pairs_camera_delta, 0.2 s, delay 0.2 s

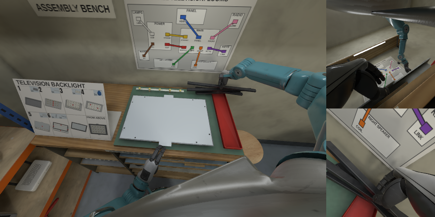R 361 -143 769, 0 62 79, 12 -78 61, 14, tips 16 33 124, 21 62 125, 4 61 126. L -5 197 566, 48 -50 72, -13 77 62, 20, tips 15 -29 124, 21 -64 125, 4 -64 125. Base. Head -20 52. Camera 620, 0 -62 -79

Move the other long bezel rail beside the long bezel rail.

R: position x=-1 y=+8 z=+9 rotation rx=-0.1 ry=-1.1 rz=-1.0 grip=-14 thumb thumb_x=+1 thumb_y=+24 thumb_z=-10 index index_x=-1 index_y=-15 index_z=-6 middle middle_x=+0 middle_y=-11 middle_z=-5 | L: position x=+0 y=+0 z=+0 grip=+1 thumb thumb_x=+0 thumb_y=+0 thumb_z=+0 index index_x=+0 index_y=+0 index_z=+0 middle middle_x=+0 middle_y=+0 middle_z=+1 | base forward=+0 left=+0 turn_left=+0.0 | head pan=+0.1 tilt=+0.0
